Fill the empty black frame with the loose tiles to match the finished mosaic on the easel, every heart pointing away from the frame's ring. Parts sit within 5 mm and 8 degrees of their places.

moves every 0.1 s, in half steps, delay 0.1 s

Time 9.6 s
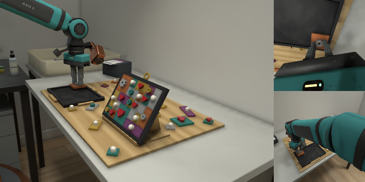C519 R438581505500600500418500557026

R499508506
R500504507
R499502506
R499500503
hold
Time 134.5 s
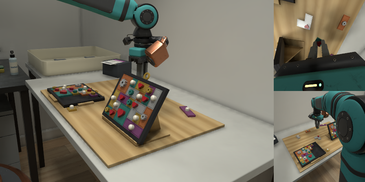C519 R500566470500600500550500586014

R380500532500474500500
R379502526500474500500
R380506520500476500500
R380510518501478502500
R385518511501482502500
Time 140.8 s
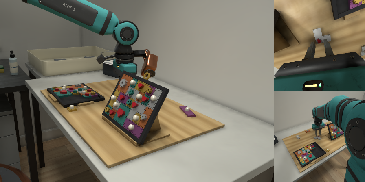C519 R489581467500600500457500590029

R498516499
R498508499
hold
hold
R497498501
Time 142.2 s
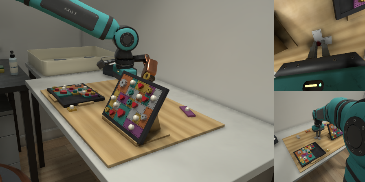C519 R489584467500600500457500590015

R493450501500492500500
R486442502500480500500
R470444507500460500500
R449446514500440500500
R432454518500428500500
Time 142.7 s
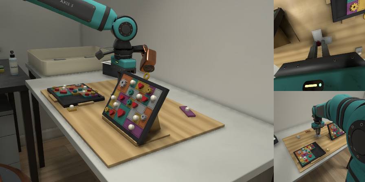C519 R486573468500600500442500582015

R423462520500424500500
R419472523500422500500
R417480522500422500500
R416486522500422500500
R415490523501424502500
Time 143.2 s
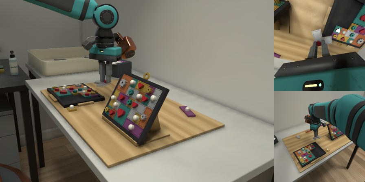C519 R468567473501600500405501531015

R413496524500424502500
R414504523500422502500
R418514520502424500500
R429526519502428500500
R444534516500440500500
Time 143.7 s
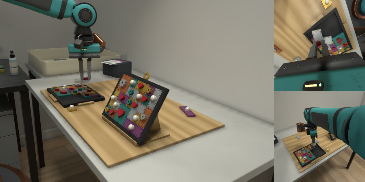C519 R448568478501600500405501469015

R464538510499456502500
R482536504501474503500
R493532500
R498526499
R498520499
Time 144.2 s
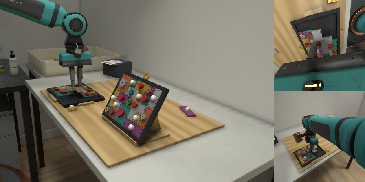C519 R442576480500600500417500445015

R498514499
R498510499
R498506499
R498504499
hold
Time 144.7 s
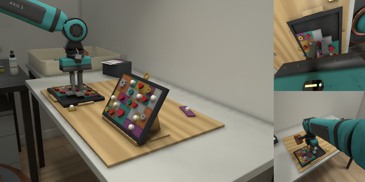C519 R442580480500600500417500445015

hold
hold
R498502499
R499506497
R499510497
R498508499
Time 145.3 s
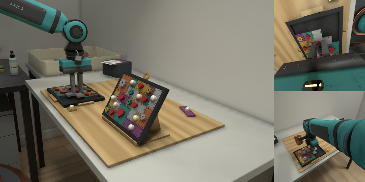C519 R442581480500600500416500445015

R498506503
R500504507
R501504506
hold
hold
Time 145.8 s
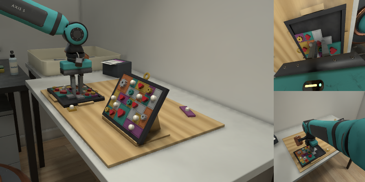C519 R442583481500600500416500445015

hold
R498498499499500497510
R498498499498500499503
R497498501500500500500
hold
hold
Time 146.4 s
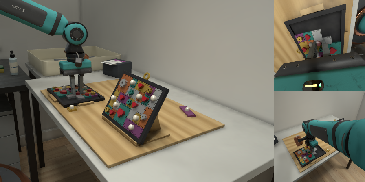C519 R442583481500600500416500445018

hold
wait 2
R498478499
R499458497
R499440487
R500436471500502500500
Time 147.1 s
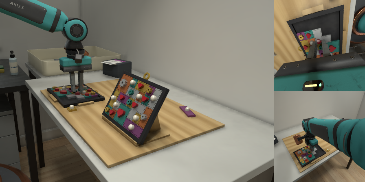C519 R442577480500600500416500445018

R504442443500504500500
R506454418500506500500
R505472399
R505490393498506499500
R506512398498506499500
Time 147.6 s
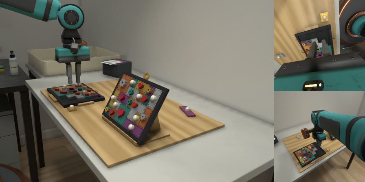C519 R444568462500600501415500448018

R505528410498506499500
R502542437
R501544462
R500534484
R499520493
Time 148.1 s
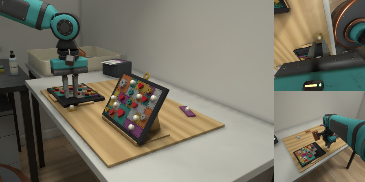C519 R445576448500600501413500450018

hold
hold
hold
R497508501500502500510
R500518500
R500526500
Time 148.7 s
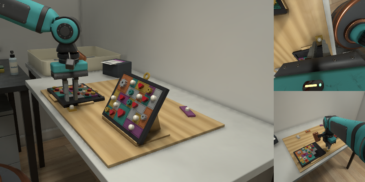C519 R445578448500600500413500451028

R498528499
R498524499
R498518499
hold
hold
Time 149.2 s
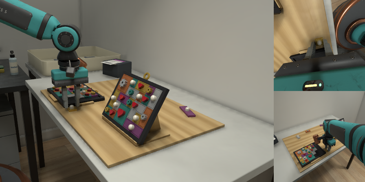C519 R445584448500600500413500451028

hold
R498498499500500500472
hold
hold
hold
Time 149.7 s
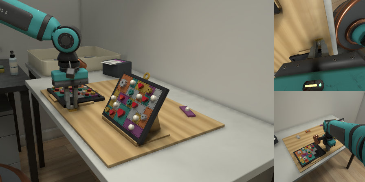C519 R445584448500600500413500451012

R497496501
R497480501
R499460502
R497442510
R492436526500498500500
R487442552500494500500
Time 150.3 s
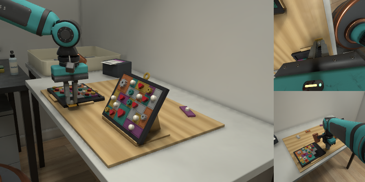C519 R445577449500600500413500451012

R482454575500492500500
R480476588500492500500
R482498587502492501500
R486520567
R491536539502496501500
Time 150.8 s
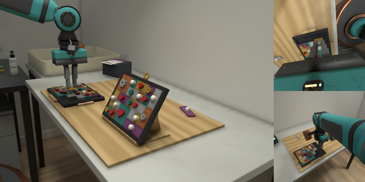C519 R441570467500600499416500446012

R495536516
R497532505
R497524501
R500518500
R498512499
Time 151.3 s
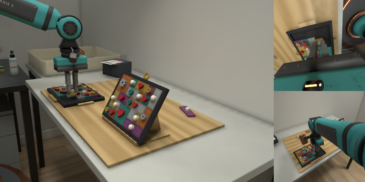C519 R440578471500600500417500445012

R498508499
R498506499501500498500
hold
hold
hold
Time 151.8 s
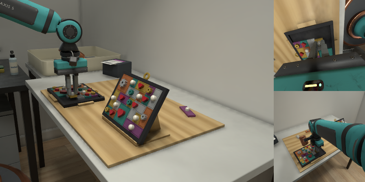C519 R440580471501600500417501445012

R499502497
R501506496
R499508497
R498508499
R499508502
R502506504
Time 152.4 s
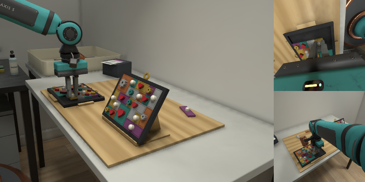C519 R440582470500600500417500445012

hold
R501500503
hold
hold
hold
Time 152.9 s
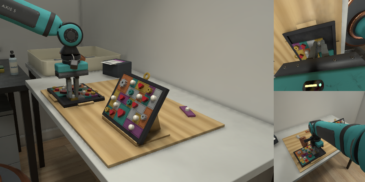C519 R441583471501600500417500445012

R498498499500500500510
R498498499500500500505
hold
hold
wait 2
R498480499
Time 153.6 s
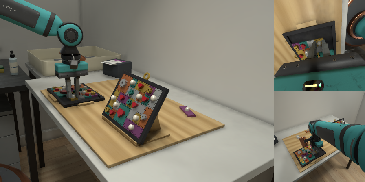C519 R441583471500600500417500445017

R500460500
R511442509
R525438524
R547444546
R565454561
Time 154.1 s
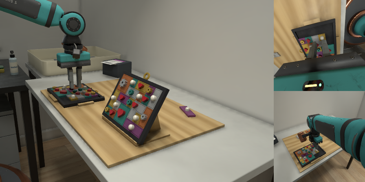C519 R445571475501600500417501445017

R577468573
R581478576
R582486579
R581490576
R581496576
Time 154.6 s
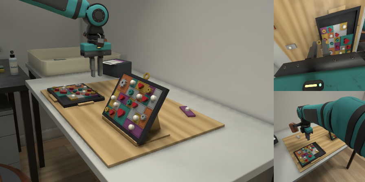C519 R464566493500600500417500445017

R581500576
R582506579
R580512578
R576522573
R568530564
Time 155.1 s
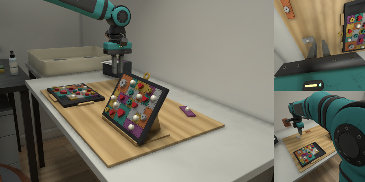C519 R484569511500600500417500445017

R548538547
R529540529
R511530512
R502516504
hold
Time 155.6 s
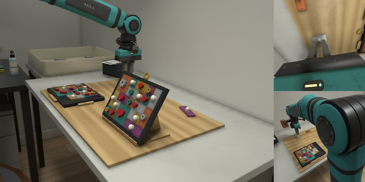C519 R491577518500600500417500445017

hold
hold
R497508501500500500510
R496518499
R497528501
R497528501
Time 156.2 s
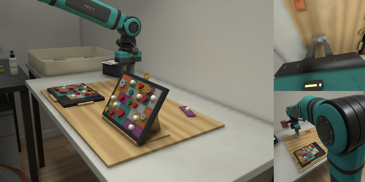C519 R491580518500600500417500445027

R497524501
R498516499
R498508499
hold
hold
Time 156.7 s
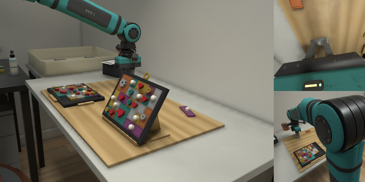C519 R491584518500600500417500445027

hold
R497496501500500500472
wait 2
R498498499
R498494499
R498478499
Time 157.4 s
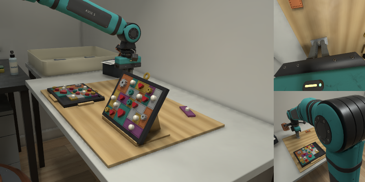C519 R491584518500600500417500445012

R497458498
R489442488
R481436475
R463438451
R448444434
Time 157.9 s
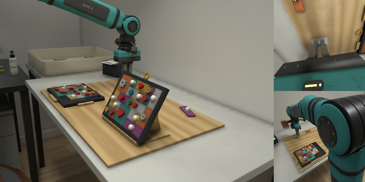C519 R489574515500600500417500445012

R438458420
R435470414
R434480411
R431486411
R431494412
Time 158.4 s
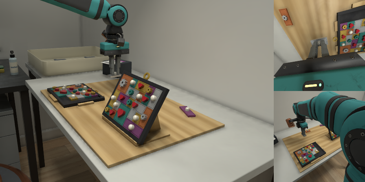C519 R475566496500600501417501445012

R433504413
R438516416
R444528425
R460538447
R475542469
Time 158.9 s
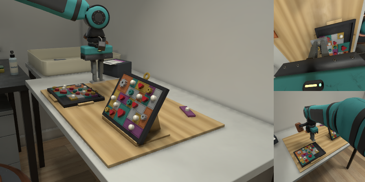C519 R460570477500600500417500445012

R489538488
R494530494
R497522498
R498518499
R500512500
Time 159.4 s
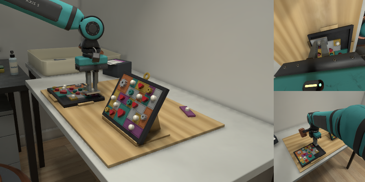C519 R458578474500600500417500445012

R500508500
R498504499
hold
hold
hold
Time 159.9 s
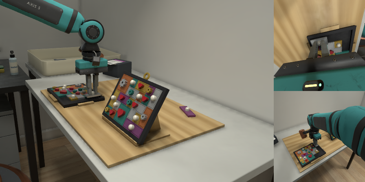C519 R458580474500600500417500445012

R498502499
R498504499500502500500
R498506499
R498504499
R498506499
R498506499
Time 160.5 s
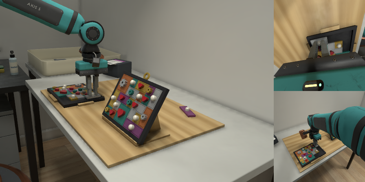C519 R459581474500600500416500446012

R499506502
R501504503
R501502503
R500502500
hold
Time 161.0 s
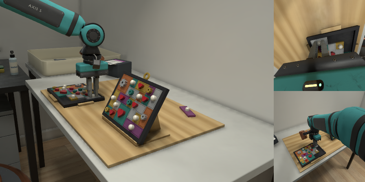C519 R459583474500600500416500445012

hold
hold
R498498499500500500510
R498498499500500500505
hold
hold
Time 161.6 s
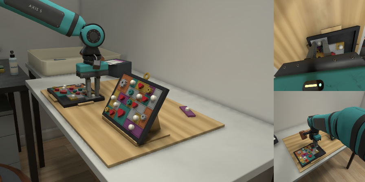C519 R459583474500600500416500445017

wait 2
R497478501
R500458500
R513440506
R533436512501502498500
R561442523500504500500
